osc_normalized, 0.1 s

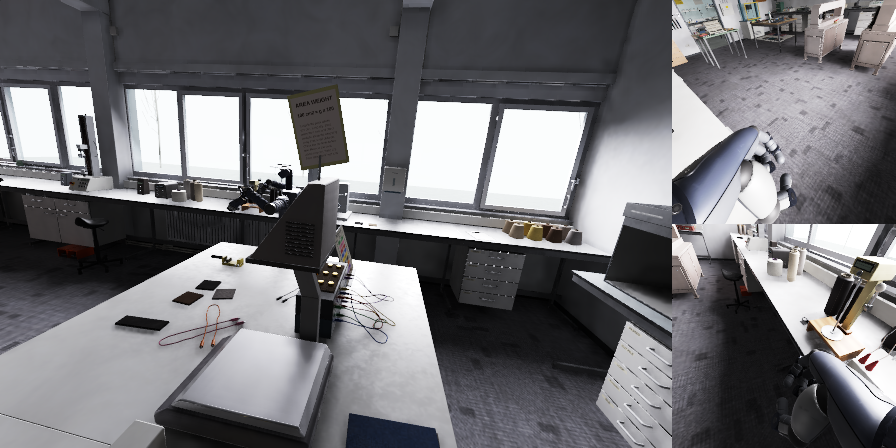R 460 -360 221, 30 37 -88, 64 -76 -11, 7, tips 18 31 106, 18 63 108, 7 43 74, -10 40 66, -21 39 59. L 460 362 221, 30 -37 -88, -64 -76 10, 7, tips 17 -32 107, 18 -63 108, 6 -44 74, -10 -40 66, -22 -39 59. Base. Camera -390 2675 761, -1 -97 -25, -100 -1 7

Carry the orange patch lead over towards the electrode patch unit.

[0.000, 0.000, 0.000, 0.000, 0.000, 0.000, 0.86, 0.000, 0.000, 0.000, 0.000, 0.000, 0.000, 0.000, 0.000, 0.000, 0.000, 0.000, 0.000, 0.000, 0.000, 0.000, 0.000, 0.000, 0.000, 0.000, 0.000, 0.000, 0.86, 0.000, 0.000, 0.000, 0.000, 0.000, 0.000, 0.000, 0.000, 0.000, 0.000, 0.000, 0.000, 0.000, 0.000, 0.000, 0.197, 0.001, 0.026]
